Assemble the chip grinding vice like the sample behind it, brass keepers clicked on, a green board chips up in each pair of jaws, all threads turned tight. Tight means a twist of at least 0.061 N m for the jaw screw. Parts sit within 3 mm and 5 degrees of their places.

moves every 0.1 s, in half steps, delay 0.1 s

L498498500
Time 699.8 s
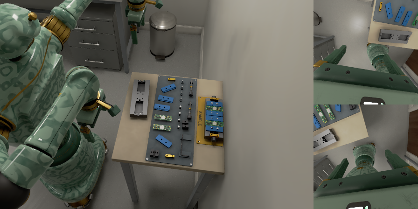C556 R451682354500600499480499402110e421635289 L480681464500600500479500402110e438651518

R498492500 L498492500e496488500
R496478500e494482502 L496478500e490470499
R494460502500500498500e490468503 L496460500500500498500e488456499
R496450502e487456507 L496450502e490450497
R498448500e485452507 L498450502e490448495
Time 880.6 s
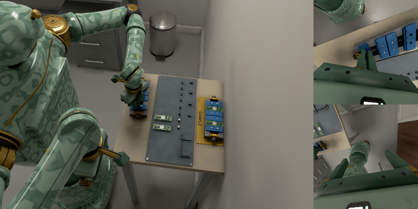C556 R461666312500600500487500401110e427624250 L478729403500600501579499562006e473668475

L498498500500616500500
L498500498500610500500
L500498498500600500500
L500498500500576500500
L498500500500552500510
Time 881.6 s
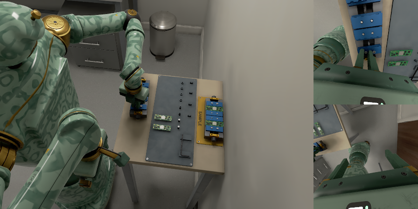C556 R461666312500600500487500401110e427624250 L478729403500600500592500461012e471673475

L500486500498442500500
L500490500500414500500
L498496500500396500500
L498498500500390500500
L500498500500388500500
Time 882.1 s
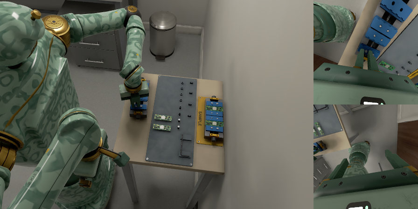C556 R461666312500600500487500401110e427624250 L478727403500600500592500539012e473668475

L500500500498386500500
L500500500498388500500
L500498500500388500500
L498500500500388500500
L498500500500388500500
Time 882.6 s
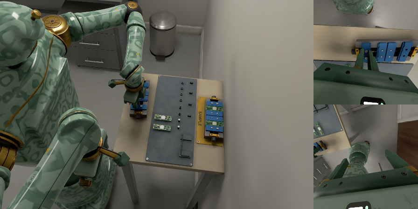C556 R461666312500600500487500401110e427624250 L478727403501600500509500600012e474663475

L500498502500388500500
L500498502500390500500
L500500500500388500500
L498500500500388500500
L498500500500388500500
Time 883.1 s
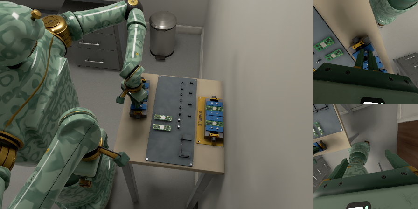C556 R461666312500600500487500401110e427624250 L478727403501600501417500556012e475658474

L498498500500388500500
L500498502500388500500
L500500500498388500500
L498500500498388500500
L498498500500390500500
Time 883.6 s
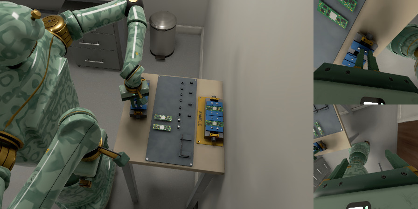C556 R461666312500600500487500401110e427624250 L478727403500600500411501454012e475653473

L500498500500390500500
L500500500500388500500
L500500500500388500500
L498500500498388500500
L498498502498388500500
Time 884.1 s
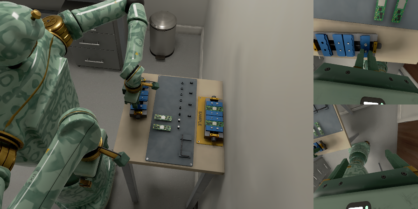C556 R461666312500600500487500401110e427624250 L478727403500600501497501400012e476648471

L498498502500388500500
L500500500500396500500
L500500500500434500500
hold
hold
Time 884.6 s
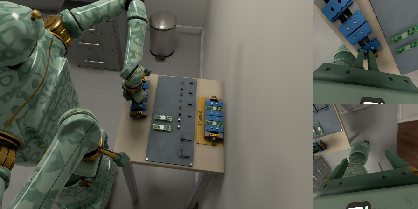C556 R461666312500600500487500401110e427624250 L478727403500600501564500423012e476645470

hold
L500504500498500500500
L500508500
L498508500
L498506500500502500488
hold
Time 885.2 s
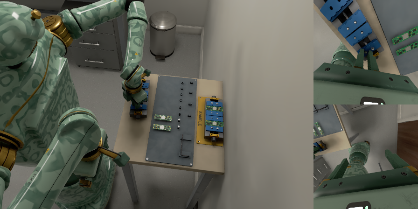C556 R461666312500600500487500401110e427624250 L478729403500600500563500423009e476646470

hold
hold
L500502500500506500500
L500502500500544500500
L500502500500584500500
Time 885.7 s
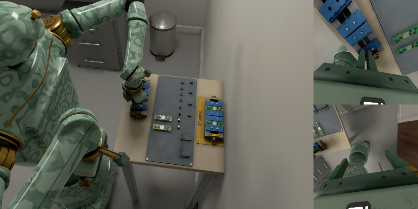C556 R461666312500600500487500401110e427624250 L478729403500600500552500414007e476647471

L500502500500604500500
L500502500500606500500
L500502500500606500500
L500502500500604500500
L500500500500606500500
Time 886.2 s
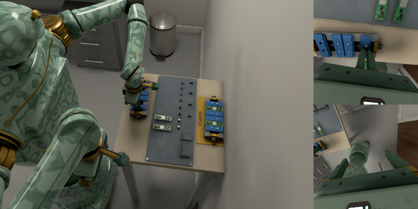C556 R461666312500600500487500401110e427624250 L478729403500600500457500410007e476651472

L500500500500608500500
L498500500500608500500
L498500500500606500500
L498500500500604500500
L500500500500604500500
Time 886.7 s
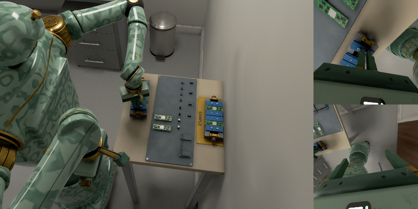C556 R461666312500600500487500401110e427624250 L478729403500600501401500489006e475655473

L500500500500604500500
L500500500500604500500
L500500500500604500500
L500500500500604498500
L500500500500596498500
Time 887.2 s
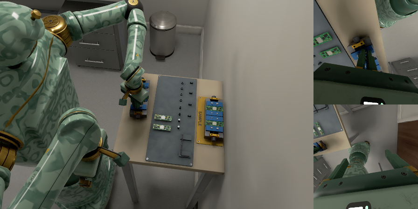C556 R461666312500600500487500401110e427624250 L478729403501600501437500578006e475659474

L500500500500584500500
L500500498500572500500
L500500498500558500500
L500500498500548500500
L500500500500540500500
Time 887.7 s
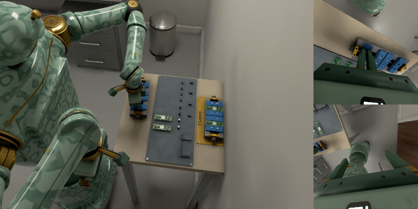C556 R461666312500600500487500401110e427624250 L478729403501600501496499600006e474662474

L500500500500534500500
L500500498500530500500
L500500498500518500500
hold
hold
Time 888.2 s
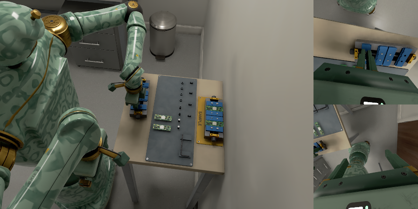C556 R461666312500600500487500401110e427624250 L478729403501600501517499599006e474663474

L500500498498522500500
L500500498498540500500
L500500498500540500500
L500500498500536498500
L500500498500530498500
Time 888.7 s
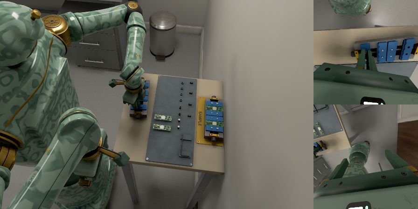C556 R461666312500600500487500401110e427624250 L478729403501600501545499589006e474664475

L500500498498524500500
L500500498498520500500
L500500498500518500500
hold
hold
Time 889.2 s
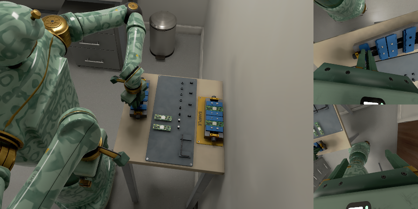C556 R461666312500600500487500401110e427624250 L478729403501600501560499580006e474665475

L500500500500500500500
hold
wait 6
L500500500500500500510
L500500500500500500506
hold
